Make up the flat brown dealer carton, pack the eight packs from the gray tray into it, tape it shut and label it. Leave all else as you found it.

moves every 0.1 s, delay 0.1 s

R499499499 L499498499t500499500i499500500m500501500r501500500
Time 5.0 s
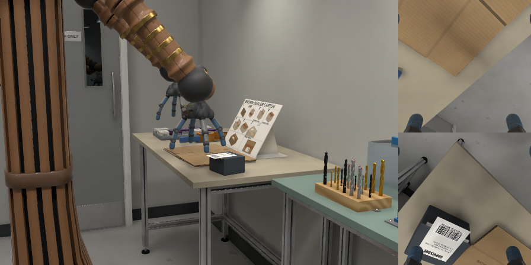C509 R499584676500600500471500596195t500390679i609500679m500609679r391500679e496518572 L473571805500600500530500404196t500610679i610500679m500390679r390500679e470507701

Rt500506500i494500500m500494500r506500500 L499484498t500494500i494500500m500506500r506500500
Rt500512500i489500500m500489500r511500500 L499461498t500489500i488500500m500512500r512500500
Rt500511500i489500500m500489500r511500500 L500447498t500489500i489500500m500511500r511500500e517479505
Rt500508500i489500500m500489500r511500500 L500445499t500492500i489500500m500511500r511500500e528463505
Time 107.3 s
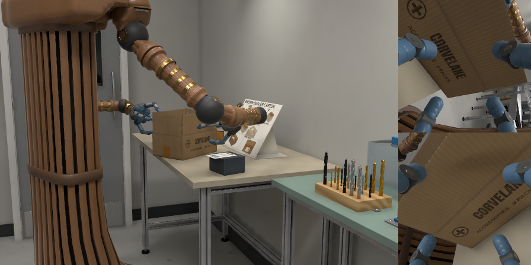C509 R513577767424527559521596483131t500425679i575500679m500575679r425500679e509544639 L437580831572526435538408505098t500558679i559500679m500441679r441500679e294551829

R502480490516489474500e506488491 L478484514520509495500
R502480489516487474500e505488492 L478484515520510495500
R501480490516486475500e506489495 L478484514519511496500
R501480490515485475500 L478484514519512496500
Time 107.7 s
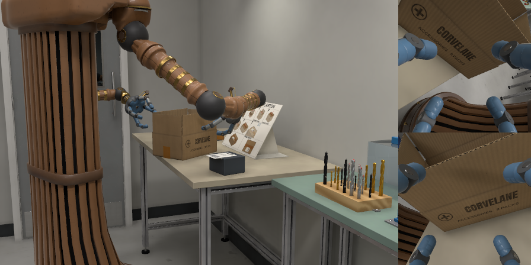C509 R515569762429543556559580513132t500425679i575500679m500576679r425500679e510539634 L428574838566541437530409471098t500558679i559500679m500441679r441500679e288542835

R502480490514484475500 L478485514519512496500
R502480490513483476500 L478484514518513496500
R501481490513482477500 L478484514517514497500e495475515
R501481490513480477500 L479484514517514497500e496474515
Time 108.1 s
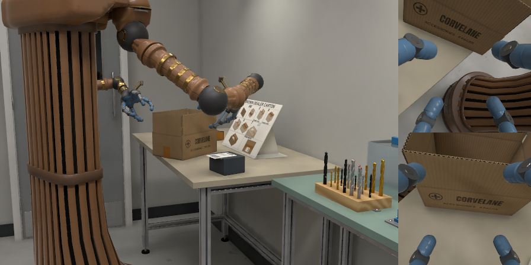C509 R516561758436558551577546544132t500424679i575500679m500576679r425500679e513534631 L418567845557556440516420442098t500558679i559500679m500441679r441500679e284533840

R502481491512479477500 L479485514517515497500e496476513
R502480490511479478500 L478485514516515498500
R501480490510478479500e512481500 L479484514515516498500
R501481490509477479500e513479500 L479484513515517498500
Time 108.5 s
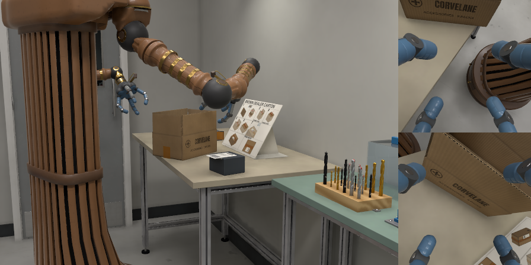C509 R517554754444571544568508573132t500424679i575500679m500576679r425500679e516528630 L408561852547568444497438421098t500558679i559500679m500441679r441500679e282522845

R501481491509476479500e513480502 L479484513515517498500
R501481490508475480500e512481503 L479485514514517498500
R501480490507474481500e512480504 L478485514513518499500
R502481490506473481500e512480504 L478484514513519500500
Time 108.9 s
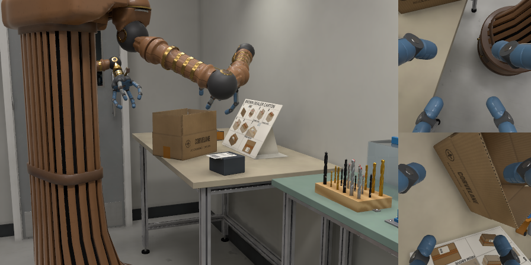C509 R519546749455582535534479592132t500424679i575500679m500576679r425500679e521520630 L399555858536579451473458413098t500558679i559500679m500441679r441500679e280513848

R502481490506473482500e512479504 L479485513513519500500
R501481490505473483500e511480505 L479485513512519500500
R501482490503472484500e512478507 L479485513511519501500
R501481490502471484500e512476507 L479484513510520501500
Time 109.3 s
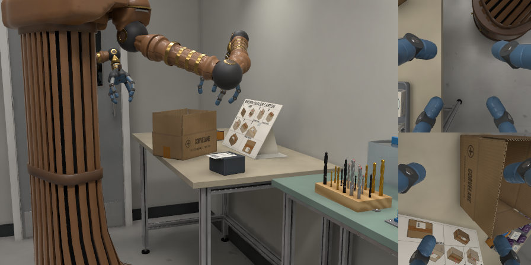C509 R520538745466590527487467594132t500424679i575500679m500576679r425500679e525511630 L389549865524588458448475418098t500558679i559500679m500441679r441500679e278503851

R501481490501470485500e512477508 L479485514510520502500
R501481491501470486500e511478508 L478485514510520502500e498467506
R502482491500470487500e510477508 L479485513509521502500e497457506
R502482489498470488500e510477508 L479484513508521503500e498453504
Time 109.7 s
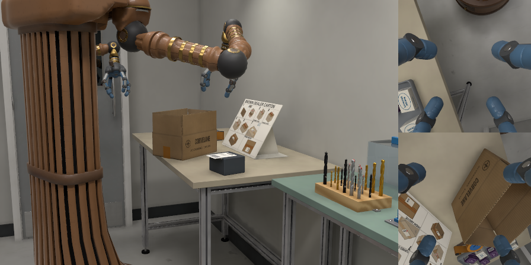C509 R521530741479596516440474575132t500424679i575500679m500576679r425500679e530501633 L379542872511594467425486435098t500558679i559500679m500441679r441500679e277492853

R501483489497470488500e509475508 L479485512507520503500e499455504
R501483491497471489500e508458502 L480486512506520503500e500466501
R501484492497474491500e504443495 L481487511506518504500e502471501
R501485492497477493500e500442494 L483488510505516504500e502467500
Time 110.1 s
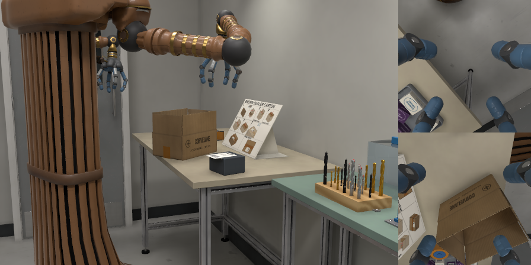C509 R523522737491599506409490540132t500424679i575500679m500576679r425500679e533487634 L370536879498597476409488461098t500558679i559500679m500441679r441500679e275474853

R500488493497482495500e498451495 L487490507504512503500e501473499
R500493494498488496500e497463497 L492494504502508502500e502488500
R500496497499494498500e498479499 L496496502501505501500
Re500494500
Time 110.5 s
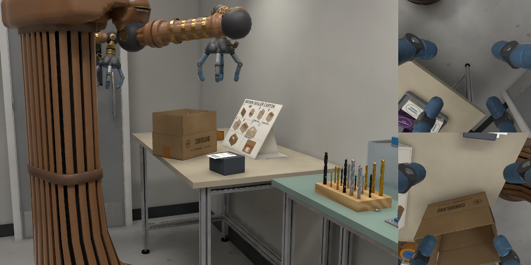C509 R523518734500600500401500513132t500424679i575500679m500576679r425500679e532466632 L364532882490598483403486478098t500558679i559500679m500441679r441500679e275464852

hold
hold
hold
hold
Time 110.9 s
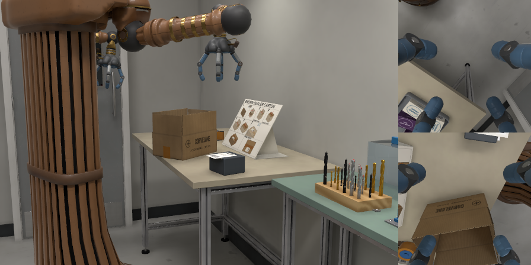C509 R524517734500600500401500511132t500424679i575500679m500576679r425500679e532464631 L363532883489598483403486480098t500558679i559500679m500441679r441500679e275463853

R500499498
R500500497 L500500498
hold
L500499498
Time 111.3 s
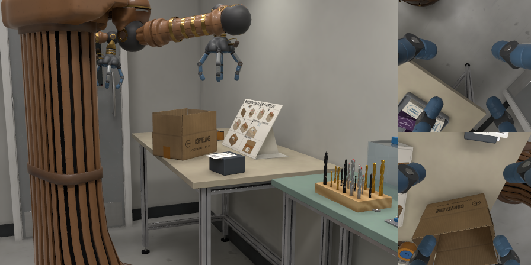C509 R524517734500600500401500511132t500424679i575500679m500576679r425500679e532464631 L363532883489598483403486480098t500558679i559500679m500441679r441500679e275463853

hold
hold
B500502498
B501508490
B503518478
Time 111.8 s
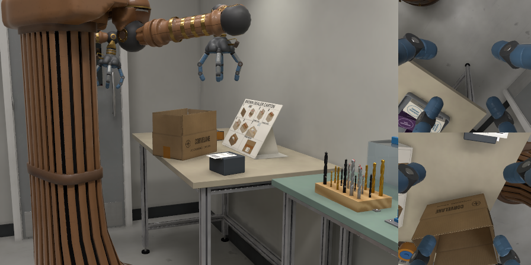C509 R524517733500600500401500512132t500424679i575500679m500576679r425500679e532464631 L364532883489598483403486480098t500558679i559500679m500441679r441500679e275463853

B505528467
B507536457
B509543447
B510550439
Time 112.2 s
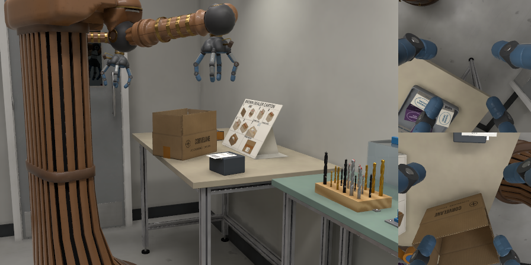C509 R518517727500600500403500523132t500424679i575500679m500576679r425500679e517464626 L376532894487598485401486492098t500558679i559500679m500441679r441500679e283464871

B511555433
R499499499 B512557429
B513559428
B513559428
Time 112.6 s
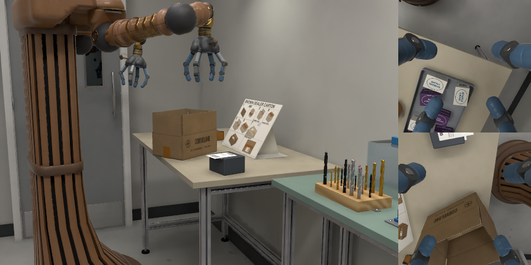C509 R505517718500600500410500543132t500424679i575500679m500576679r425500679e484464619 L401532911485598487402486512098t500558679i559500679m500441679r441500679e305464907

B513557430
B512553434
B510548440
B508541448
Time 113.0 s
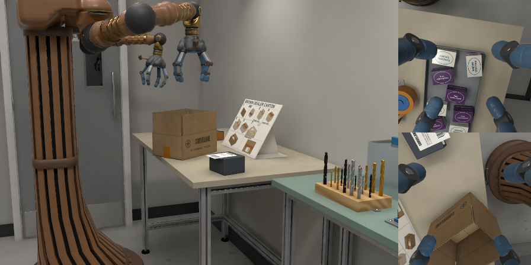C509 R491517714500600500421500561132t500424679i575500679m500576679r425500679e449464620 L430533924482598491406486532098t500558679i559500679m500441679r441500679e335464940

B506534458
B504525469
B503516480
hold
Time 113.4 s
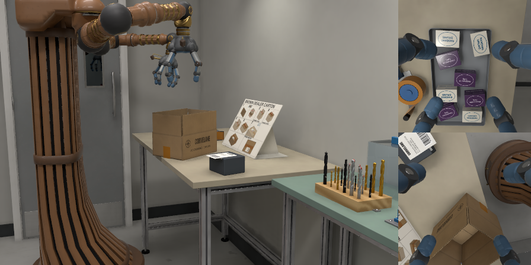C509 R482517711500600500428500570132t500424679i575500679m500576679r425500679e427464624 L446532927481598493411486543098t500558679i559500679m500441679r441500679e357463956

hold
hold
hold
hold
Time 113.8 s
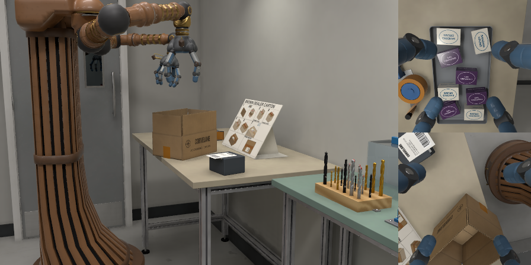C509 R482517710500600500429500570132t500424679i575500679m500576679r425500679e425464625 L447532926481598493411486544098t500558679i559500679m500441679r441500679e359463957

hold
hold
hold
hold
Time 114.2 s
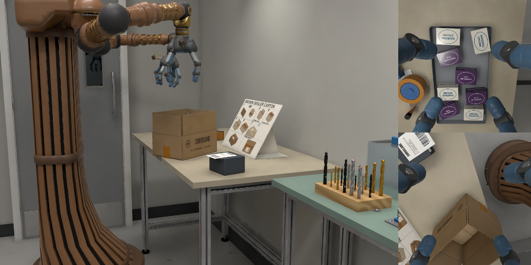C509 R482517711500600500429500570132t500424679i575500679m500576679r425500679e426464625 L447532927481598493411486544098t500558679i559500679m500441679r441500679e359463957

hold
R499502499 L499501499
R499508499e502509501 L499507499e503509500
R499516500e502517501 L499516500e503517500
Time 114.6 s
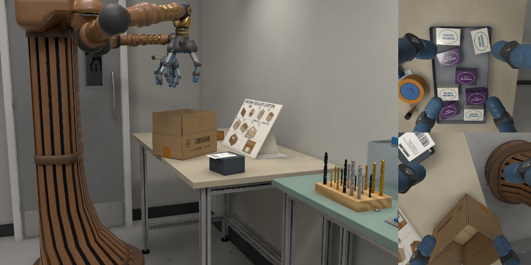C509 R482518711500600500429500570132t500424679i575500679m500576679r425500679e426464625 L447533927481598493411486544098t500558679i559500679m500441679r441500679e359464957

R499522500e502523501 L499522500e502523500
R499525500e502525501 L499525499e502525500
R498526499e502526500 L499526499e502526500
R498522499e501522500 L498522499e502522500
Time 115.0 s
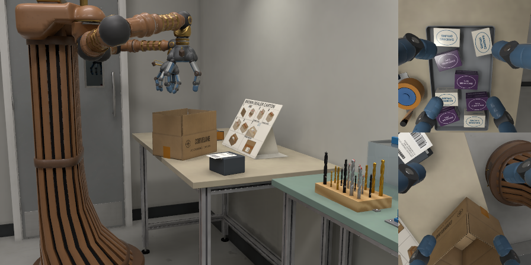C509 R482529711500600500429500570132t500424679i575500679m500576679r425500679e426474625 L447544927481598493411486544098t500558679i559500679m500441679r441500679e359473957

R499520499e502520501 L498519499e502520500
R499516499e502518501 L499516500e503518500
R499510499e502513501 L499509500e503513499
hold
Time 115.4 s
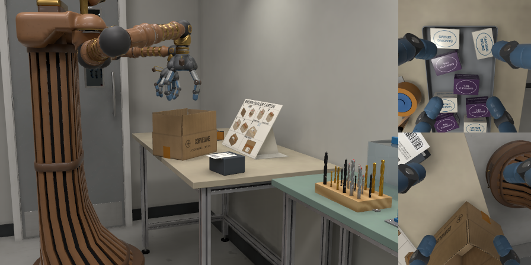C509 R482537711500600500429500570132t500424679i575500679m500576679r425500679e426483625 L447552927481598493411486544098t500558679i559500679m500441679r441500679e359482957

hold
hold
L499501499
hold
